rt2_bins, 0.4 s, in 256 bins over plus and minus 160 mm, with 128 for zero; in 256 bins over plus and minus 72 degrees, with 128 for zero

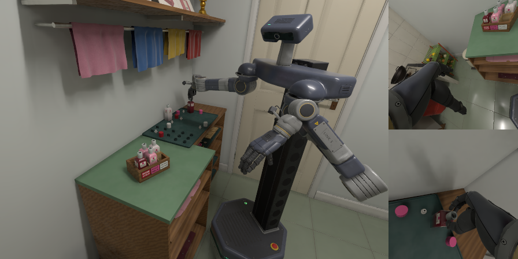R 218 -860 134, 0 0 -100, -1 -100 0, 28, tips 15 26 124, 24 68 125, 7 69 125, -10 41 65, -22 39 59. L 293 292 265, 0 0 -100, -100 0 0, 96, tips 15 12 123, 21 -106 124, 4 -106 125, -13 -107 122, -28 -104 102. Base. Camera 677 765 678, -26 -85 -45, -96 28 4

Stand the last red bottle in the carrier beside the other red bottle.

0 128 128 128 128 128 128 208 128 128 128 128 123 128 128 123 128 128 128 128 128 128 128 128 128 128 128 128 128 0 128 128 128 128 128 128 128 128 128 128 128 128 128 128 128 128 128 128
